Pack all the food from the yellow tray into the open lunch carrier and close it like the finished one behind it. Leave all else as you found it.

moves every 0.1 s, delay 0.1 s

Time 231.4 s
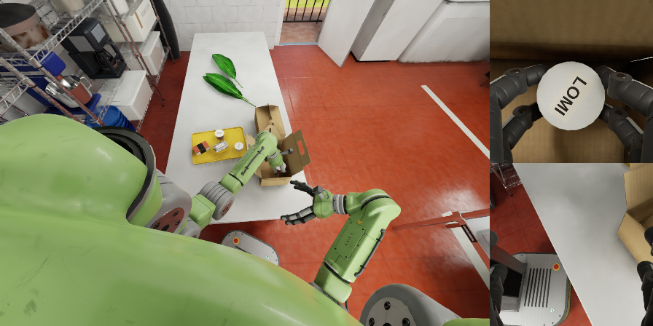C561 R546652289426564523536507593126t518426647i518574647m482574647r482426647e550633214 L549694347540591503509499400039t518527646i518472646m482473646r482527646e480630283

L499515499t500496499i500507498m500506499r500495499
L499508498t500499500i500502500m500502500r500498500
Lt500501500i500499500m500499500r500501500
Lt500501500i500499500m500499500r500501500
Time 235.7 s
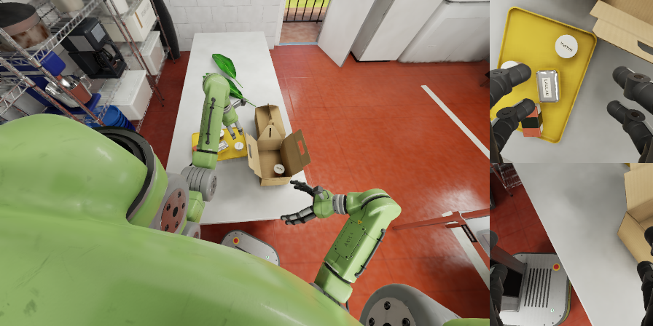C561 R547651289426564523536507593126t518426647i518574647m482574647r482426647e550632214 L487647375514597520548511413073t518544646i518456646m482456646r482545646e468615291

L472543512501494504500t500502500i500498500m500498500r500502500
L474546511502494504500
L476545510502495503500m500498500
L480538508502496503500i500499500
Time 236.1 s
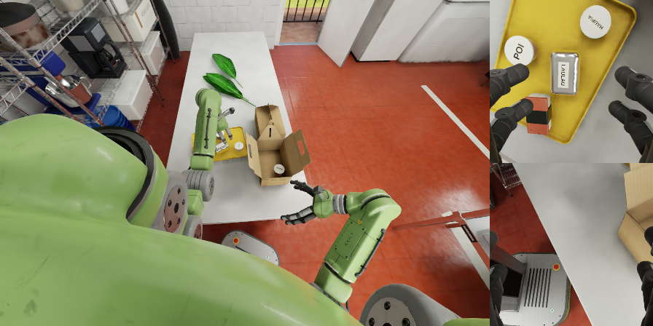C561 R547651289426564523536507593126t518426647i518574647m482574647r482426647e550632214 L473665381507597522555514418076t518546646i518454646m482454646r482546646e466622292

L485529505502496503500
L492516502
L498505500
hold
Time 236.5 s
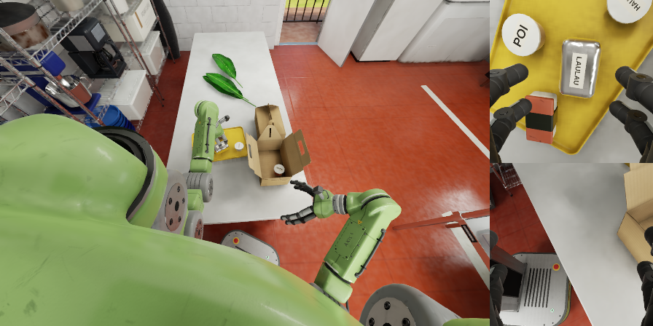C561 R547651289426564523536507593126t518426647i518574647m482574647r482426647e550632213 L466678383502597523559517421077t518547646i518453646m482453646r482547646e464626292

hold
hold
hold
L501500499
hold
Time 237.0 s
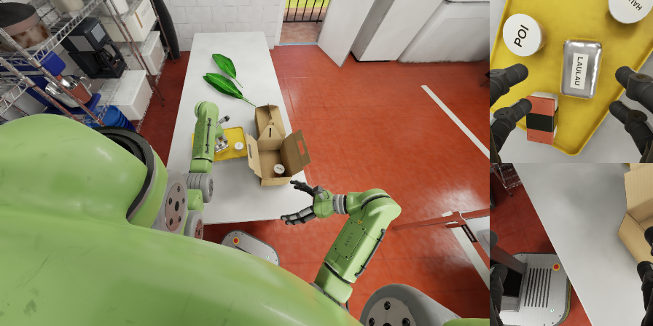C561 R547651289426564523536507593126t518426647i518574647m482574647r482426647e550632214 L466678384502597524559518421077t518547646i518453646m482453646r482547646e464626292

hold
hold
L500507499500501500500
L501517500500502500500
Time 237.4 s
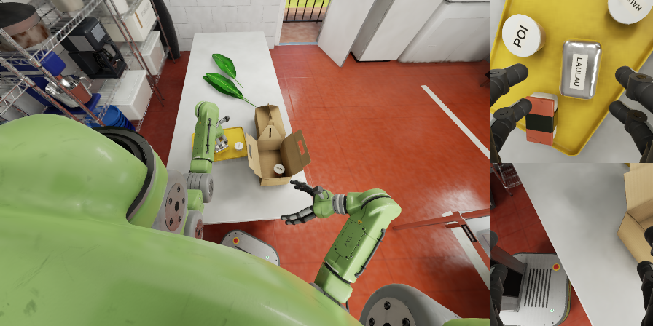C561 R547651289426564523536507593126t518426647i518574647m482574647r482426647e550632214 L467678384502597524559518421077t518547646i518453646m482453646r482547646e464626292

L501525501500503500500
L500530501499504500500t500499500i500501500m500502500r500498500
L500530500500504499500m500501500r500499500
L500526499t500497500i500503500m500503500r500497500
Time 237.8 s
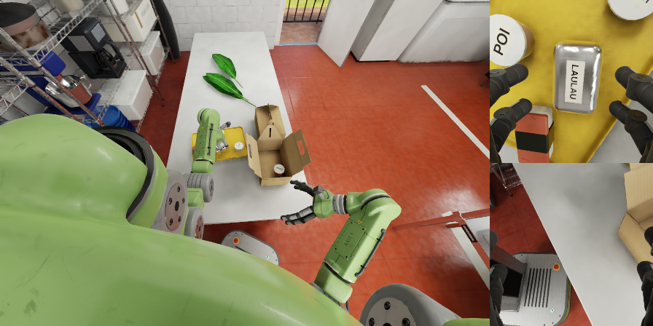C561 R547651289426564523536507593126t518426647i518574647m482574647r482426647e550632214 L467690384504597522555517418077t518546646i518454646m482454646r482546646e464628293

L500522499500501500500t500497500i500505500m500505500r500495500
L500518499t500493500i500510500m500511500r500489500
L500510499t500498500i500502500m500502500r500497500
L501502499501500500500t500501500i500498500m500498500r500502500
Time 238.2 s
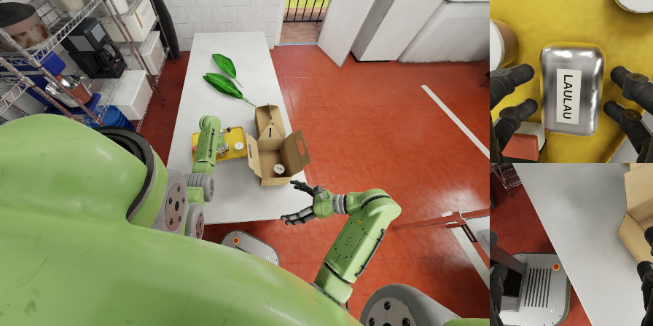C561 R547651289426564523536507593126t518426647i518574647m482574647r482426647e550632214 L467699384504598522553516417065t518541646i518460646m482461646r482539646e464630294

hold
L500499498t500497500i500504500m500504500r500496500
Lt500490500i500511500m500511500r500489500
Lt500488500i500512500m500512500r500488500
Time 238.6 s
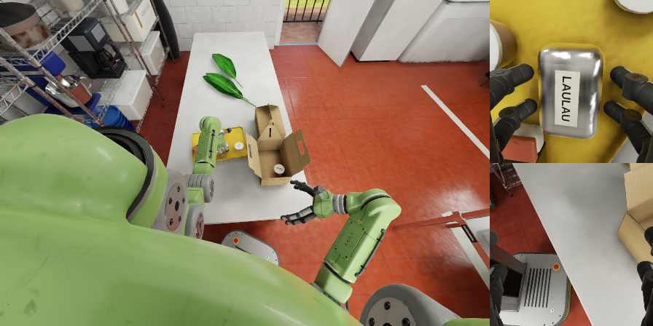C561 R547651289426564523536507593126t518426647i518574647m482574647r482426647e550632214 L467700384504597523553517417065t518541646i518460647m482460646r482539646e464630293

Lt500496500i500501500m500502500r500499500
Li500505499m500505499r500495499
Lt500496499i500510498m500510498r500490498
hold
Li500509499m500509499
Li500508499m500508499
